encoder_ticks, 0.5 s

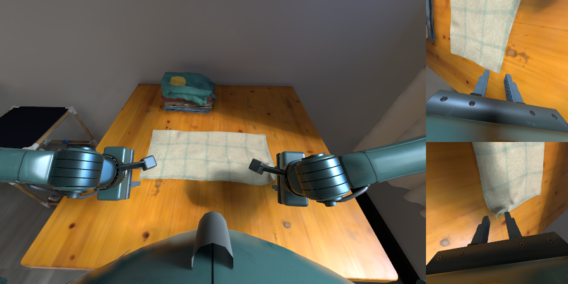R joints 98 49 -120 142 -139 78 17, 371 -173 794, 53 -2 -85, 85 -5 53, 33. L joints 101 61 -122 142 -138 70 3, 381 209 798, 52 -1 -86, -86 1 -52, 33. Torso joints 279. Base. Head 0 46. Camera 110 0 1208, 70 0 -72, 0 -100 0
3159,2604,682,3666,469,2934,2237,33,3192,2736,660,3662,477,2844,2079,33,279,0,0,2048,2047,2571

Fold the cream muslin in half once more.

3222,2548,792,3560,803,2923,2257,36,3252,2636,756,3511,818,2860,2074,36,280,0,0,2048,2047,2570
